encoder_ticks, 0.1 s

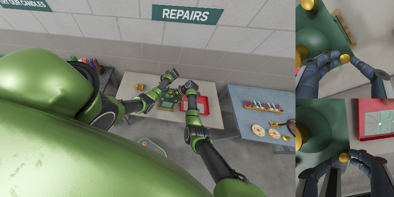R joints -23 31 59 35 -89 92, 590 46 204, 3 -8 -100, 35 -93 9, 23, tips 0 -22 144, 12 17 146, -12 20 146. L joints -6 30 62 -35 -87 -96, 654 211 206, -2 -8 -100, 22 97 -9, 23, tips 0 20 144, 12 -19 146, -12 -20 146. Torso joints 831. Base. Camera 91 36 1018, 40 26 -88, 54 -84 0
1791,2400,2724,2446,1036,3090,23,0,-22,144,12,17,146,-12,20,146,1978,2386,2750,1651,1057,953,23,0,20,144,12,-19,146,-12,-20,146,831,0,0,2048

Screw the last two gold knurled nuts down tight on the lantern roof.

1781,2494,2562,2379,846,2684,21,0,-20,144,12,17,146,-12,19,146,1985,2477,2595,1698,859,1356,22,0,20,144,12,-19,146,-12,-20,146,831,0,0,2048
